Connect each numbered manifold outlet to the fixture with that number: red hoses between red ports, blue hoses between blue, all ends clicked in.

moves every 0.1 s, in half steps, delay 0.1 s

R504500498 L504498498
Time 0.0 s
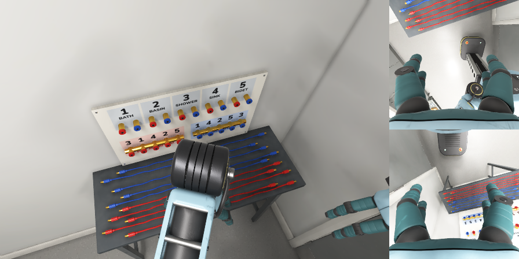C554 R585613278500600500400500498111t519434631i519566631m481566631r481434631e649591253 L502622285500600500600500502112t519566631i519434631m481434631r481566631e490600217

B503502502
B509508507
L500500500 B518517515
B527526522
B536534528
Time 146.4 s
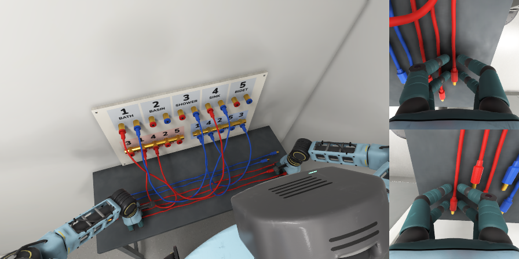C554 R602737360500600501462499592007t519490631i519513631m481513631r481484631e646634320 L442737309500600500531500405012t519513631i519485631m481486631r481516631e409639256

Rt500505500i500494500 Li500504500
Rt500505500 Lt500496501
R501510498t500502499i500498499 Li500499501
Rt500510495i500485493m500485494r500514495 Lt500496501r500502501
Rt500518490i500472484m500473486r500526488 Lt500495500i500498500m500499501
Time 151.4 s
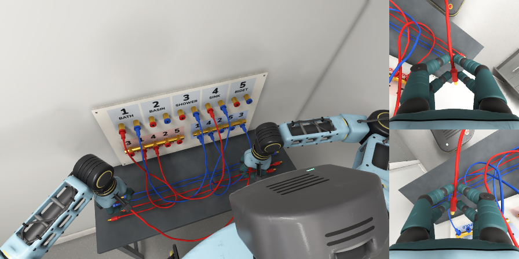C554 R548686338496600500401496514002t518493631i519512632m481511631r481486630e629624340 L441675307500600500435500424002t519504631i519486631m481489630r481513630e408625238

R368500458499470510500 L494472519500518500500e500496521
R370500459499470510500 L492474518500520500500e498496520
R368500460499472510500 L495474517500520500500e498494518
R368500460499472510500 L495472517500520500500
R370502461501470511500 L494472519502518501500
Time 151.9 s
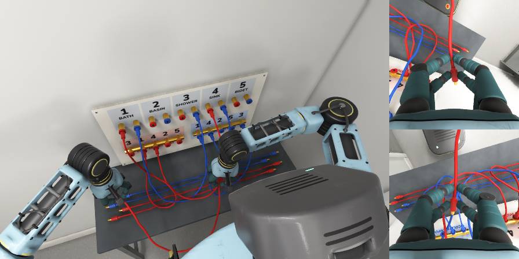C554 R519686330491600498401491491002t518493631i519512632m481511631r481486630e600624352 L439669312500600499425500434002t519504631i519486631m481489630r481513630e407624243

R371504463500470513500 L493472521502518501500
R375512483500472513500 L495472528500520500500
R384524509498474514500 L496472539500522500500
R408540544498480514500 L497474549500522500500
R434554576497484516500e473536492 L498478558500520500500
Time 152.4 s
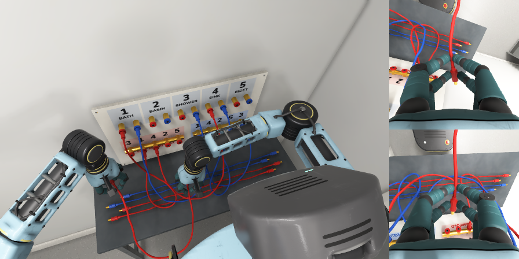C554 R492688326486599495406485470002t518493631i519512632m481511631r481486630e575628351 L437664318501600500416500446002t519504631i519486631m481489630r481513630e407623249

R457562596498490514500e489536494 L500480561502518501500
R467562603498492514500 L502482559502518501500
R472556600498494512500 L500482554501516503500
R474548597499496510500 L496484547501514503500e509486545
R474534588502498507500 L494484540502512501500
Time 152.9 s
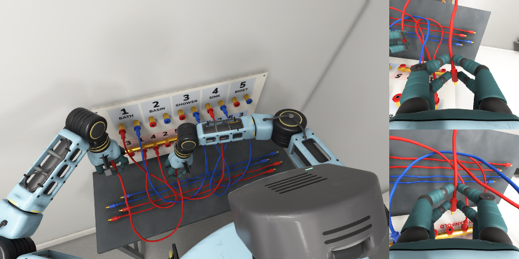C554 R482700346478597490410476463002t518493631i519512632m481511631r481486630e571635350 L437660331500600499409500458002t519504631i519485631m481489630r481513630e408621261

R477522581 L494486534502510501500
R482514564505502504500 L495488523500508500500
R487508546 L497490516500506500500
R496506526
hold
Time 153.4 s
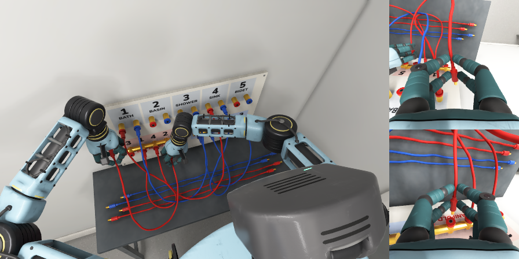C554 R477704360476597491411474463002t518494631i519512632m481511631r481486630e565639347 L435657337500600499407500464002t519504631i519485631m481489630r481513630e410619267

R503500503
hold
hold
hold
hold
R504498499 L504498499
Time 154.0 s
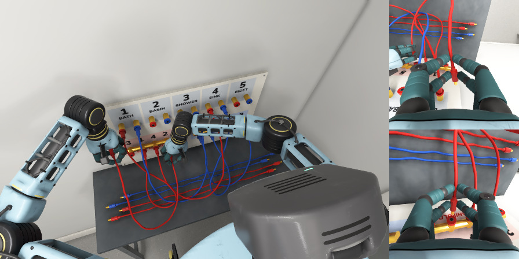C554 R477704361475597492411474463002t518494631i519512632m481511631r481486630e564639347 L435657338500600500407500464002t519504630i519485631m481489630r481513630e410619267

R504498501 L506498500
hold
hold
hold
L503498499
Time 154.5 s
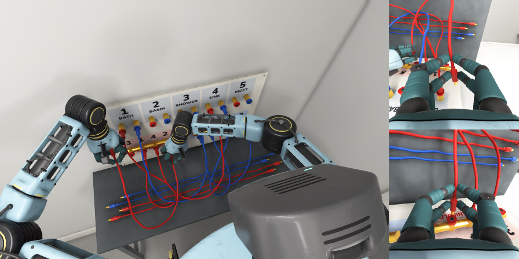C554 R477704362475597492411474463002t518494631i519512632m481511631r481486630e564639347 L435657338500600500407500464002t519504630i519485631m481489630r481513630e410619268

hold
R504498501
R500498513502498501500
R497498522
R492498531502498501500
R493498529
R496498520
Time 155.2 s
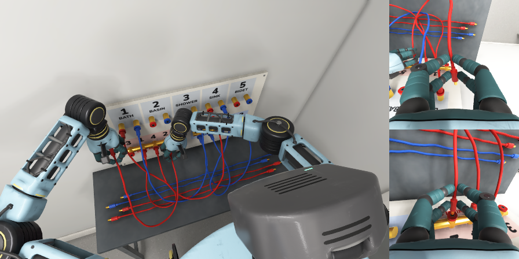C554 R476704366475597492411474462002t518494631i519512632m481511631r481486630e562639346 L435657338500600500407500464002t519503630i519485631m481489630r481513630e410619268

Rt500522487i500463476
hold
R503500505
hold
hold
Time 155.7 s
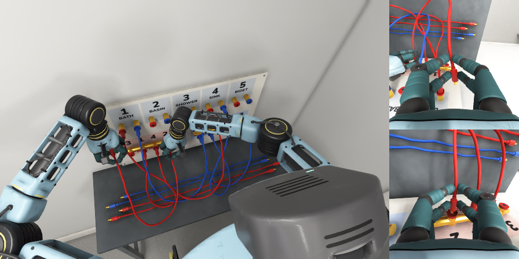C554 R475704367475597492411474462002t518494630i519512632m481511631r481486630e560640345 L435657338500600500407500464002t519503630i519485631m481489630r481513630e410619268

R500500515t500526483i500459470m500463473r500536476
R494504525t500531477i500453459m500457463r500543466
R491506535t500532476i500452457m500456461r500544464
R492508537
R492506537m500456461
